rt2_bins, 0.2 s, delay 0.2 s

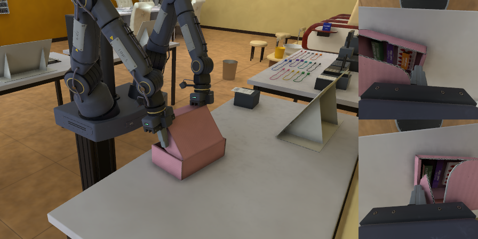R 417 -165 894, 17 14 -98, 3 99 15, 0. L 423 73 892, 15 -14 -98, 2 99 -14, 0. Base. Camera 969 -885 1409, -51 75 -42, 82 58 3

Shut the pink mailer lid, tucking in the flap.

0 127 124 124 127 127 127 254 127 131 124 128 127 130 255 128 128 128
